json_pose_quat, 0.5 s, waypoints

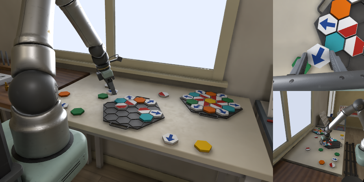R 524 35 904, 22 -21 -95, -72 -70 -1, 53. Base. Camera -302 -412 1295, 86 33 -39, 37 -93 3
{"arm": {"position": [0.524, 0.035, 0.904], "rotation": [0.056, 0.909, -0.386, 0.143], "gripper": 0.053}, "base": [0.000, 0.000, 0.000]}

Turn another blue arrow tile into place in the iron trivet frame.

{"arm": {"position": [0.461, 0.010, 0.892], "rotation": [0.078, 0.856, -0.493, 0.131], "gripper": 0.043}}
